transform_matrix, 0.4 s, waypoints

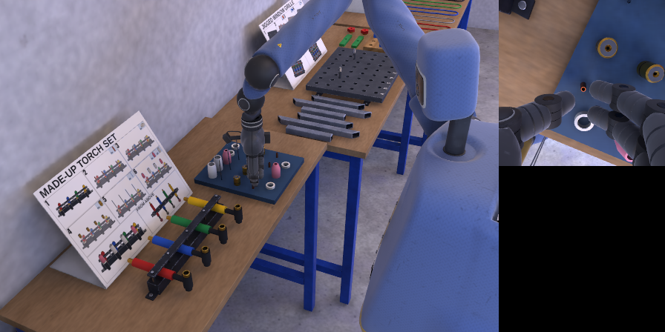R 610 -120 46, 0 0 -100, 48 -88 0, 14, tips 0 -19 176, 15 17 178, -15 17 178. Base. Camera -79 963 998, 45 -68 -58, -86 -52 -5
matrix: 0.879 0.476 0.000 0.610 0.476 -0.879 0.000 -0.120 0.000 0.000 -1.000 0.046; gripper: 0.014; thumb: 0.000 -0.019 0.176; index: 0.015 0.017 0.178; middle: -0.015 0.017 0.178
base: 0.000 0.000 0.000

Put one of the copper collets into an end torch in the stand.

matrix: 0.879 0.476 0.000 0.611 0.476 -0.879 0.000 -0.121 0.000 0.000 -1.000 0.024; gripper: 0.006; thumb: 0.000 -0.015 0.176; index: 0.015 0.013 0.178; middle: -0.015 0.013 0.178
base: 0.000 0.001 0.000
